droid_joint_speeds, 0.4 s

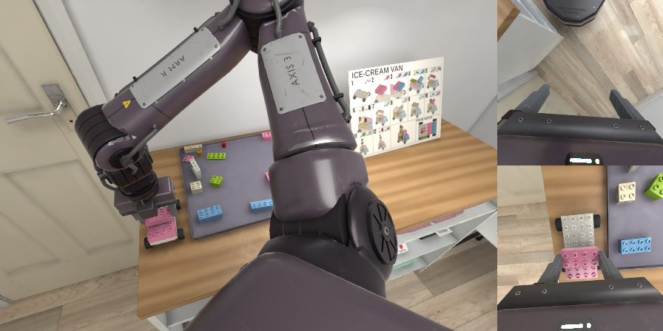R joints -42 137 35 122 -61 9 22, 437 -265 72, 12 -13 -98, -71 -71 0, 62. L joints 121 21 -115 93 -76 28 159, 504 90 140, 0 0 -100, 0 100 0, 110. Torso joints 629. Base. Head -63 43. Camera 93 -75 545, 33 -65 -68, -89 -45 0

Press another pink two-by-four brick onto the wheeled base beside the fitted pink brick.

[-0.07, 0.02, -0.01, 0.00, 0.05, -0.07, 0.03, 0.52, 0.00, 0.00, 0.00, 0.00, 0.00, 0.00, 0.00, 0.00, 0.000, 0.000, 0.000, 0.000, 0.00, 0.00]
